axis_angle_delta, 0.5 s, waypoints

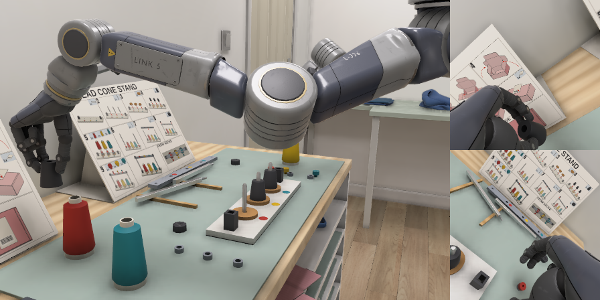R 439 -91 128, -1 0 -100, 100 10 -1, 53, tips 14 13 125, 24 81 125, 6 81 125, -10 40 66, -21 40 60. L 688 444 162, 0 1 -100, -100 -5 0, 23, tips 15 -27 124, 24 -65 126, 6 -66 126, -10 -42 57, -22 -41 51. Base. Camera 117 961 372, 40 -88 -25, -91 -42 0

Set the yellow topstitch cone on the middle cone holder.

right position: 1.3 -11.8 1.6; rotation: -0.02 -0.02 -1.00 8.2; gripper: 5.3; thumb: 0.0 0.0 0.0; index: 0.0 0.0 0.0; middle: 0.0 0.0 0.0; ring: 0.0 0.0 -0.1; little: 0.0 0.0 0.0
left position: -7.3 -9.8 0.3; rotation: -0.03 0.00 -1.00 12.4; gripper: 0.9; thumb: 0.1 -1.3 -0.3; index: -0.1 0.7 -0.2; middle: 0.0 0.6 -0.3; ring: -0.1 -0.1 -0.1; little: 0.0 0.0 0.0
